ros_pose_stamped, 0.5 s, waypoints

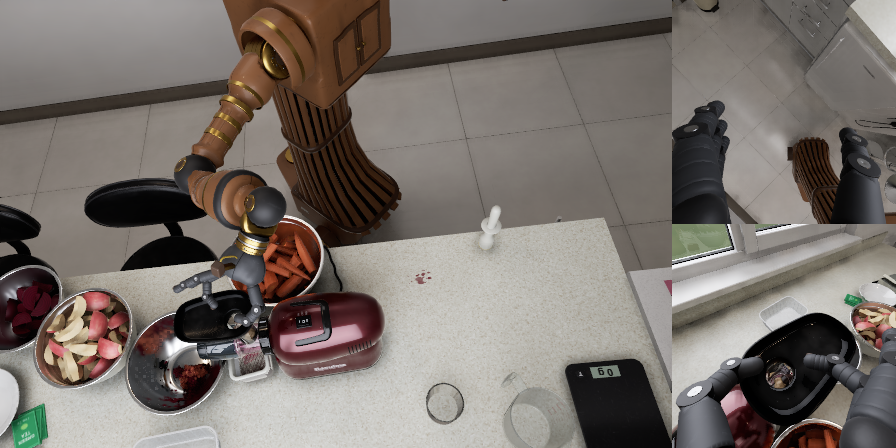R 468 -774 315, 11 -81 -57, -98 -20 9, 41, tips 0 -31 129, 23 102 129, 0 28 131, -23 102 129. L 418 372 324, 43 -6 -90, -5 -100 5, 126, tips 0 76 145, 23 -74 147, 0 -74 147, -23 -74 147. Camera 915 -784 1200, -40 29 -87, 74 66 -12
right_pose: {position: {x: 0.4676, y: -0.7737, z: 0.3153}, orientation: {x: 0.701, y: -0.543, z: 0.331, w: 0.323}}
right_gripper: {position: 0.0415}
right_thumb: {thumb_x: 0.0000, thumb_y: -0.0308, thumb_z: 0.1289}
right_index: {index_x: 0.0230, index_y: 0.1023, index_z: 0.1290}
right_middle: {middle_x: 0.0000, middle_y: 0.0283, middle_z: 0.1305}
right_ring: {ring_x: -0.0230, ring_y: 0.1020, ring_z: 0.1294}
left_pose: {position: {x: 0.4180, y: 0.3725, z: 0.3240}, orientation: {x: 0.975, y: -0.016, z: 0.221, w: 0.029}}
left_gripper: {position: 0.1261}
left_thumb: {thumb_x: 0.0000, thumb_y: 0.0757, thumb_z: 0.1449}
left_index: {index_x: 0.0230, index_y: -0.0741, index_z: 0.1465}
left_middle: {middle_x: 0.0000, middle_y: -0.0741, middle_z: 0.1465}
left_ring: {ring_x: -0.0230, ring_y: -0.0741, ring_z: 0.1465}

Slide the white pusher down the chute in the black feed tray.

right_pose: {position: {x: 0.4900, y: -0.7598, z: 0.3355}, orientation: {x: 0.707, y: -0.535, z: 0.345, w: 0.306}}
right_gripper: {position: 0.0417}
right_thumb: {thumb_x: 0.0000, thumb_y: -0.0307, thumb_z: 0.1289}
right_index: {index_x: 0.0230, index_y: 0.1024, index_z: 0.1289}
right_middle: {middle_x: 0.0000, middle_y: 0.0284, middle_z: 0.1313}
right_ring: {ring_x: -0.0230, ring_y: 0.1023, ring_z: 0.1292}
left_pose: {position: {x: 0.4180, y: 0.3725, z: 0.3239}, orientation: {x: 0.975, y: -0.016, z: 0.221, w: 0.029}}
